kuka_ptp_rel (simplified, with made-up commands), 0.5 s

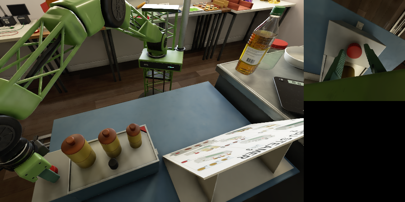R joints 9 55 54 0 70 12, 1090 -159 1041, 0 0 -100, -36 -93 0, 53. Torso joints 652. Base. Camera 1161 184 1508, -68 -14 -72, -20 98 -1

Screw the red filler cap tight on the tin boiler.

PTP_REL {A1 -0.04, A2 -0.87, A3 -1.64, A4 -0.01, A5 2.51, A6 0.05}
GRIP(53.2)
